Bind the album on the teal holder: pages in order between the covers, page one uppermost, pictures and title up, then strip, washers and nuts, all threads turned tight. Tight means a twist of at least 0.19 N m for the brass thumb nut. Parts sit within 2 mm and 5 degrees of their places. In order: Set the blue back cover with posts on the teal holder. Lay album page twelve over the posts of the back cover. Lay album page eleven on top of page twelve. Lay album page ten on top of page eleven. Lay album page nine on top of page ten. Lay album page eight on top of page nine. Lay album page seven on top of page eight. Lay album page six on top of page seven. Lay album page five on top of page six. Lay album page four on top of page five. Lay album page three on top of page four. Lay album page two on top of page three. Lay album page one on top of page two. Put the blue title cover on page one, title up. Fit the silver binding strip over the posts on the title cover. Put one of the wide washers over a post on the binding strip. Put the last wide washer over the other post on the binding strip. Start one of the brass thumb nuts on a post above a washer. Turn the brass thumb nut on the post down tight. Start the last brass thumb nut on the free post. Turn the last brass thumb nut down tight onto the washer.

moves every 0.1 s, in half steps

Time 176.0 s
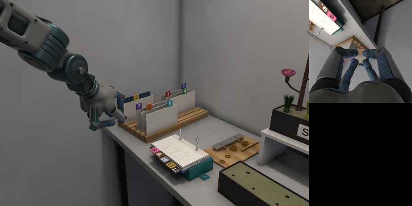C521 R468576425523578559421480558025t500478657i522500658m500522658r479500658e423483336

R462462541464444512500
R463464539464446512500
R464464542462446511500
R463464544461446513500
R466470538467452511500
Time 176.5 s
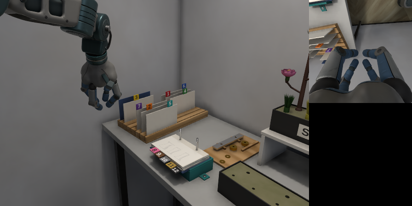C521 R456567435490594531403483520025t500478657i522500658m500522658r479500658e429489351

R476478528475462509500
R487486516484476505500
hold
hold
hold
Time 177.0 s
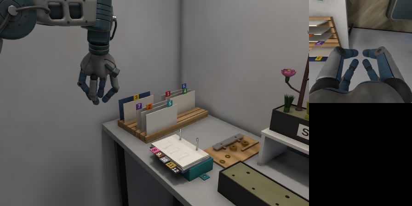C521 R454565437484597520402482508025t500478657i522500658m500522658r479500658e433497364

B504500500
B515500500
B530500500
B543500499
B552500499
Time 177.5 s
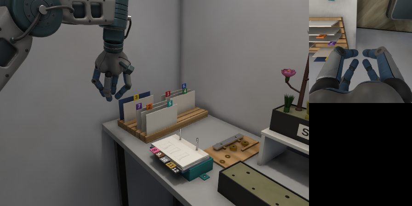C521 R466565446484597520402482508025t500478657i522500658m500522658r479500658e443497371

B555500499
B552500499
B544500499
B532500499
B516500500
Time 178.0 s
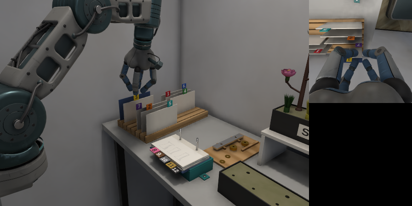C521 R485565460483597520402481508025t500478657i522500658m500522658r479500658e463497386

hold
hold
hold
hold
hold
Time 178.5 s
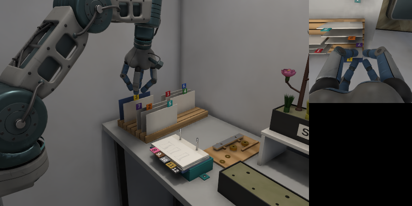C521 R485565460484597520402482508025t500478657i522500658m500522658r479500658e464497387

hold
hold
hold
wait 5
R501532507486500488500t500502499i496500498m500496498r504500498
R502562513472500476500t500507497i489500495m500489495r511500495
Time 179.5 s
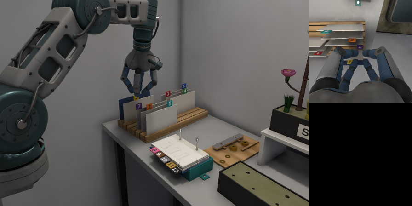C521 R485570461489598514401487509022t500479657i520500657m500520657r480500657e463498388

R496570512470498475500t500503499i495500498m500495498r505500498
R496562507478500481500t500506497i490500495m500490495r510500495
R499544502488500489500t500510495i485500492m500485492r515500492
R500530500t500499500i502500501m500502501r498500501
R500516500t500498501i502500501m500502501r498500501
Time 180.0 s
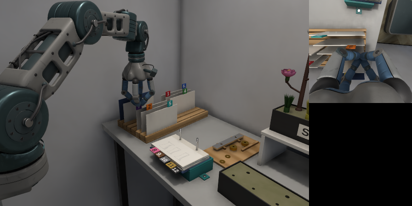C521 R485580462500600501400500509008t500485654i511500653m500512653r488500653e457505396

Rt500497502r499500501
Ri499500500m500499500
Rt500501500i497500499m500497499r503500499
Rt500502499i495500499m500496499r504500499
Rt500497502i506500504m500507504r493500504
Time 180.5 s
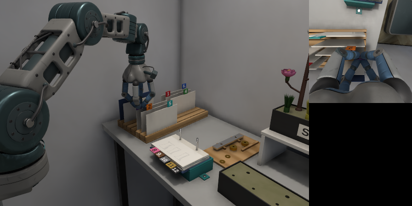C521 R485582462500600500400500509009t500485655i513500654m500513654r487500655e457505396

Ri508500504m500508504r491500504
Rm500508504r492500504
Rt500503501i503500501m500503501r498500501
Rt500504500i499500500
Rt500505500m500499499r502500499
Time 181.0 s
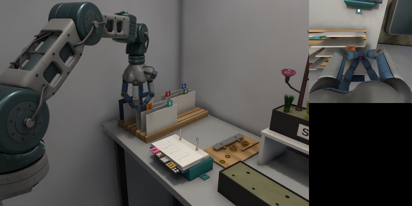C521 R485582462500600500400500509017t500485657i520500658m500520658r480500658e457505396

Rt500505500
Rt500505500
Rt500505500
Rt500505500
Rt500502499i497500499m500498499r503500499
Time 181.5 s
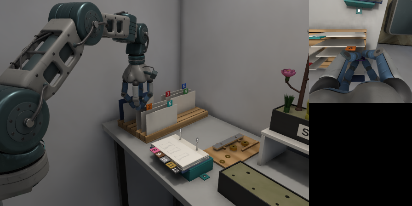C521 R485582462500600500400500509010t500491658i519500658m500520657r481500658e457505396

Rt500509493i483500491m500484492r517500491
Rt500517487i472500482m500472483r529500482
Rt500521485i469500478m500469479r532500477
Rt500520487i473500481m500473482r529500480
Rr528500481
Ri475500482m500475483
Rr528499481
hold
Rr528499481
Rr528499481
R500484500r528498481
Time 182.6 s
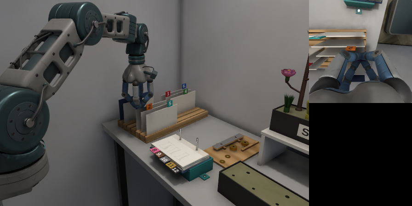C521 R485582462500600500400500510003t500492656i510500654m500513654r486500655e457505396

R501462498502500501500r528498481
R509448491511500508500r528498481
R519444478524500520500r528498481
R527442462531504526500m501475484r528497481
R525438454537512529500m501476484r528497481
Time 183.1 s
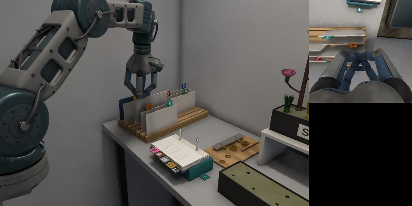C521 R489570458490598514401488510002t500492656i510500654m500513654r486500655e464499387

R515432451539520528500m501476484r528497481
R511426449539528528500m501476484r528497481
R509434455532528524500m501476484r528496481
R506450467524520518500t500521486m501476484r528496481
R503472481515512510500m501476484r528496481
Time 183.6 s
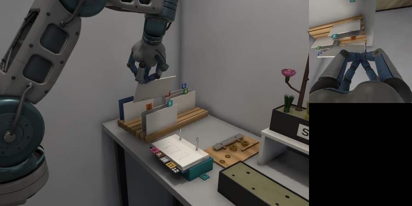C521 R491552448478586547409464523002t500492656i510500654m500513654r486500655e467488365

Rm501476485r528495481
R500498500501500503500m501476485r528495481
Rm501476485r528495481
Rm501476484r528495481
R499500497m501476484r528494481
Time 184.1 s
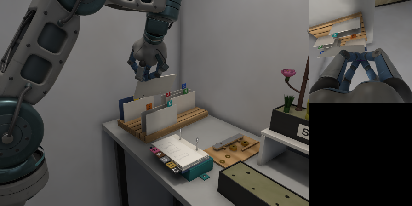C521 R492551447477584549411461523002t500492656i510500654m500513655r486500655e467488363

Rm501476484r528494481 B495500500
Rm501476484r528494481 B482500500
Rm501477484r528494481 B467500499
Rm501477484r528493481 B454500499
Rm502477485r528493481 B447500499
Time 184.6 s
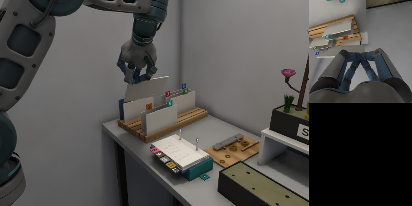C521 R481551439477584549411461523002t500492656i510500654m500513654r486500655e457488355

Rm502477485r528493481 B446500499
Rm502477485r528493481 B450500499
Rm502477485r528493481 B458500500
Rm502477485r528492481 B471500500
Rm502477485r528492481 B487500500
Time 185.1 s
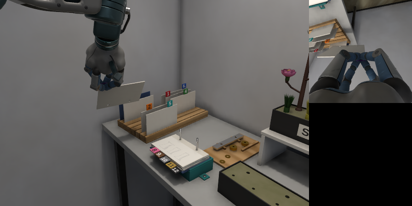C521 R461551423477584550411462524002t500492656i510500654m500513654r486500655e437488340

Rm502478485r527492481
Rm502478485r527492481
Rm502478486r527492481
Rm502478486r527491481
Rm502478486r527491481
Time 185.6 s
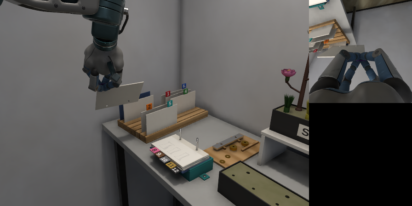C521 R461551423477584549411461524002t500492656i510500654m500513655r486500655e437488339

Rm502478486r527491481
Rm502478486r527491481
Rm502478486r527491481
Rm502478486r527490481
Rm502479486r527490481
R505504498504508500500m502479486r527490481
R520514497513526498500m502479487r527490481
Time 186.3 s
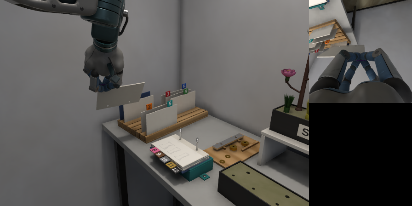C521 R462552424479583552412461527002t500492656i510500654m500513655r486500655e436487339

R534522491519540494500m502479487r527490481
R539526487523548492500m502479487r527489481
R541528488524550493500m502479487r527489481
R542530489523550492500m502479487r527489481
R542530489523550492500m502479487r527489481
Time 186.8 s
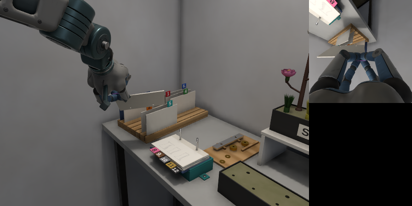C521 R474559422511570570427457554002t500492656i510500654m500513655r486500655e427481328

R540528490523548492500t501522485m502480487r527489481
R539528491524548493500m502480487r527489481
R541528492524550493500m502480487r527488481
R540530494523550492500m502480487r527488481
R538530493523550492500t501522485m502480487r527488481
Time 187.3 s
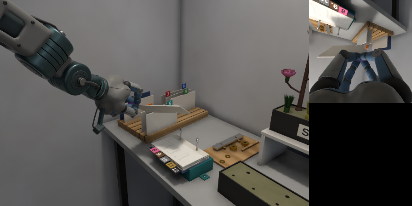C521 R485566419547553571452447570002t500492656i510500654m500513655r486500655e424480332

R538528493523548492500m502480488r526488482
R535528494522544494500t501522485m502480488r526488481
R531528497522542494500t501522485m502480488r526487481
R530532496521540491500t501522485m502480488r526487482
R524536497520534488500t501522485m502481488r526487482
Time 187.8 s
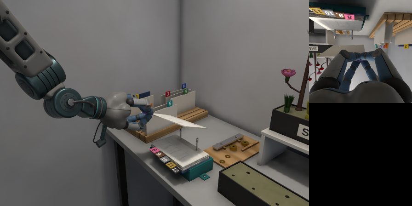C521 R495574417574536557476435572002t500492656i510500654m500513655r486500655e423486356

R513540498517522486500t501522485m502481488r526487482
R501538498512510486500t501522485m502481488r526487482
R498528499507504490500t501522485m502481488r526487482
R498516499506502494500t501522485m502481488r526487482
Rt501522485m502481488r526487482
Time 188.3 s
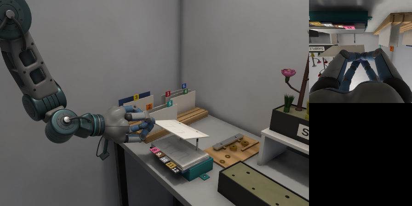C521 R495581417580525555475431568002t500492656i510500654m500513655r486500655e424499376

Rt501522485m502481488r526487482
Rt501522485m502481488r526487482
Rt501522485m502481488r526487482
Rt501522485m502481488r526487482
Rt501522485m502481488r526487482
Rt501522485m503481488r526487482
Rt501522485m503481488r526487482
R500502500499500502500t501522485m503481488r526487482
R504506497500502504500t501522485m503481488r525487482
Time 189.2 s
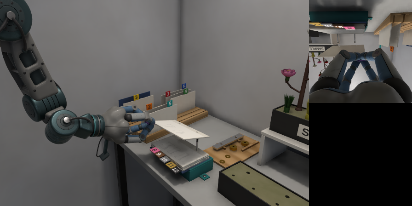C521 R495581417580525554475431568002t500492656i510500654m500513655r486500655e424499377

R505508496502504505500t501522485m503481488r525487482
R504510497t501522485m503481488r525487482
R501510498t501522485m503481488r525487483
R500508500t501522485m503481488r525487483
R499506502t501522485m503481488r525487483
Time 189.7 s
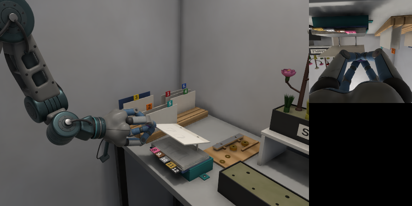C521 R496584416580527553478430568002t500492656i510500654m500513655r486500655e425500377

R499508502t501522485m503481488r525487483
R501510498t501522485m503481488r525487483
R501510498t501522485m503481488r525487483
R501510498t501522485m503481489r525487483
R500510500t501522485m503481489r525487483
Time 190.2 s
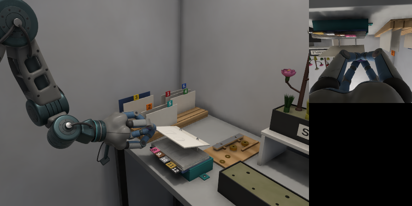C521 R496586416580527553478430568002t500492656i510500654m500513655r486500655e426503379

R499508502t501522485m503481489r525487483
R499506502t501522485m503481488r525487483
R501506498t501522485m503481488r525487483
R501506498t501522485m503481488r525487483
R500506500t501522484m503481488r525487483
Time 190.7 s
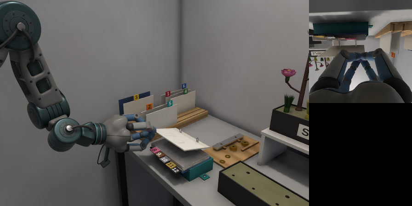C521 R496588416580527553478430568002t500492656i510500654m500513655r486500655e426505380

Rt501522484m503481488r525487483
R500502500t501522484m503481488r525487483
Rt501522485m503481488r525487483
Rt501522485m503481488r525487483
Rt501519487i478500485m503484490r522489486
R500508500t500508495i490500494m501493496r509497495
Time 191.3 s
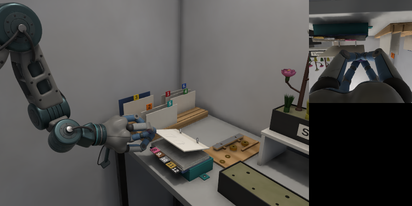C521 R496589416580527553478430568003t500492655i510500654m500513655r486500655e426505381

R500516500t500499500i501500500m500501500r499500500
R499520502t500497500i503500500m500503500r497500500
R499520502t500496500i504500500m500504500r496500500
R500514500t500490500i504500501m500507501r493500500
Rt500489501i505500502m500509502r492500501
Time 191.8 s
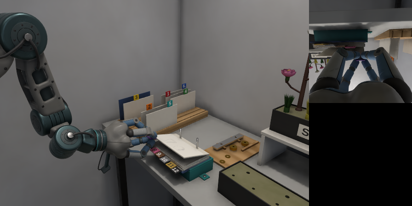C521 R496594417580527553478430568017t500483656i516500655m500519655r480500656e427510383

R492500493t500491502i505500503m500506502r496500502
R480500487t500497501i504500502m500501501r500500501
R469500481i503500501r502500501
R462498477497498501500t500501500
R462492491490490501500
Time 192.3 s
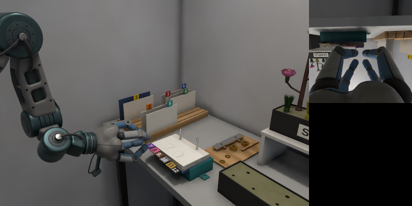C521 R489593413579528554478432569025t500478657i521500657m500522657r478500657e425510384

R467484510485480503500
R470480518480472503500e501438448
R470480518478470502500e500430416
R464478521476468503500i501500500e499430388
R458478527473464504500e502438374
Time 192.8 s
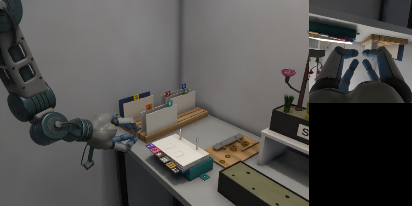C521 R480588418564541565461445574024t500478657i521500657m500522657r479500657e423495369

R453474529471460507500
R446470537466452509500
R439462546461444509500
R435458549459440508500
R435458549458438507500
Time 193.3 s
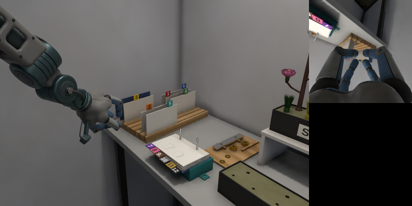C521 R464580429530567568432466565024t500478657i522500657m500522657r479500657e422484343

R437458550458440507500
R438458548458442507500
R437460550459442508500
R438462551459442508500
R438462551458442507500
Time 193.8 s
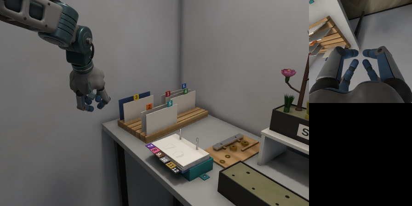C521 R447571441495590544407479532024t500478657i522500657m500522657r479500657e422485350

R439462549460444506500
R450470539469454503500
R468482526477468501500
R484490512487484502500
hold
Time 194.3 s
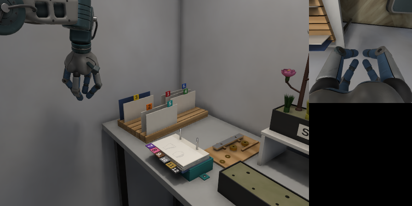C521 R437565448483597520402481508024t500478657i522500657m500522657r479500657e424496370

hold
hold
hold
B505500500
B513500500
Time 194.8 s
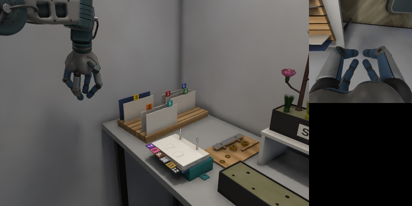C521 R438565449483596520402481507024t500478657i522500657m500522657r479500657e425496371

B522500500
B531500500
B539500500
B545500500
B551500500
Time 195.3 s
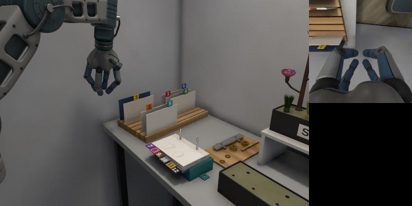C521 R454565461483596520402481508024t500478657i522500657m500522657r479500657e439496382

B557500500
B562500500
B565500500
B567500500
B568500499
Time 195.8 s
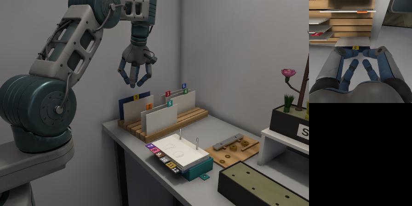C521 R483565483483596520402481508024t500478657i522500657m500522657r479500657e467496403

B568500499
B567500500
B565500500
B562500500
B558500500
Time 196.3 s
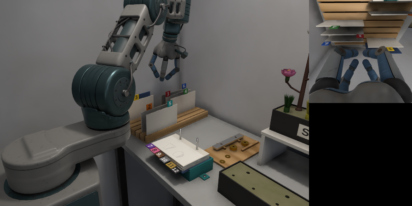C521 R512565505483596520402481508024t500478657i522500657m500522657r479500657e496496425

B552500500
B545500500
B538500500
B531500500
B523500500
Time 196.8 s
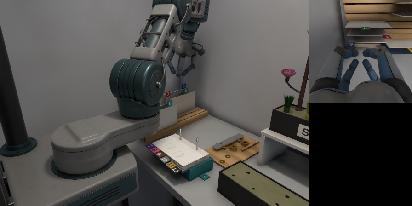C521 R530565518483596520402481508024t500478657i522500657m500522657r479500657e516496440

B514500500
hold
hold
hold
hold
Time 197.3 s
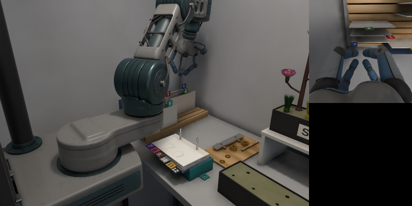C521 R531565519483596520402481508024t500478657i522500657m500522657r479500657e518496442

hold
hold
hold
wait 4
R507522508490500490500
R516544517478500481500
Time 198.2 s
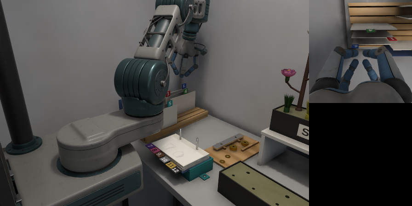C521 R533568520487598515401486509024t500478657i522500657m500522657r479500657e518497443

R514556524475500480500
R514554521477500479500
R508544511483500484500
R502538505490500490500
R501530503
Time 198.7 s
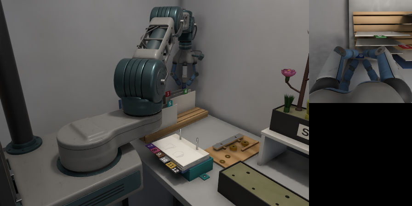C521 R535581523499600500400499509024t500478657i522500657m500522657r479500657e512508455

R499520502
R500510500
R500504500
hold
hold
Rt500505500i496500500m500496500r504500500
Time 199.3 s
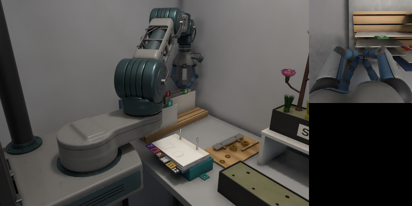C521 R535583523500600500400500510024t500479657i522500657m500522657r479500657e512509456

hold
Rt500505500i496500500r505500500
Rt500505500i496500500m500496500r505500500
Rt500505500i496500500r505500500
Rt500505500i496500500m500496500r505500500
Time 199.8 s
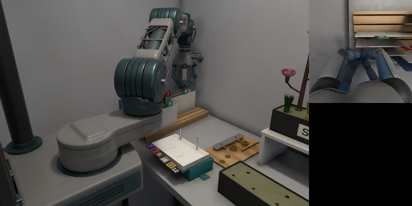C521 R535583523500600500400500510010t500487658i516500657m500516657r485500658e512509456

Rt500501500i496500500m500496501r501500500
Rt500499500i496500501r499500500
R500500500i495500500m500501500
Rt500510495i489500493m500489493r514500493
Rt500519490i477500484m500476484r527500484
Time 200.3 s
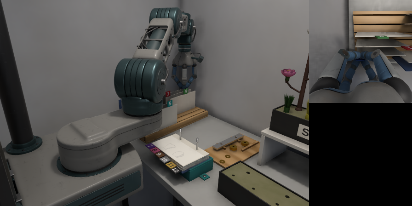C521 R535583523500600500400500510006t500488657i512500657m500513657r487500657e512509456

Rt500524485i468500475m500467476r535500475
Rr533500476
Rm500470478
Ri470500477r532500477
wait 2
R500498500
R500494500
R500478500
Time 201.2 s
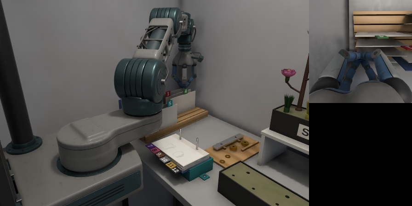C521 R535582523500600500400500510003t500490656i511500656m500512656r489500657e512509456

R504462497502500501500
R512452491511500508500
R520448479522500519500
R529444463531504526500
R530438453537506532500
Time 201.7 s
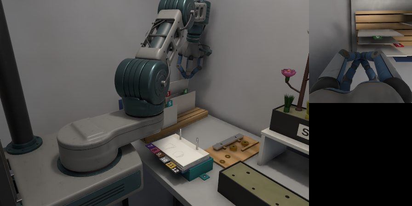C521 R540568519488598518401486510003t500490656i511500656m500512656r489500657e519501446

R529428443539510533500
R532424437537514532500
R525434445531514526500i471500478m501470479r532500476
R516452461522510519500
R508476481512504511500m501470479
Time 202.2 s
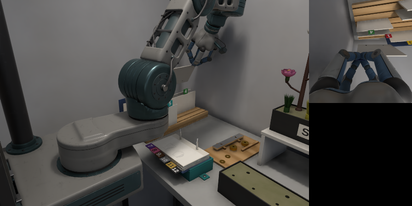C521 R546551507473585545408463513003t500490656i511500656m500511656r489500657e528491425

Rm501470479
Rm501470479
R498500499499500502500m501470479
Ri471500479m502470479
Rm502470479
Rm502471479r533500476
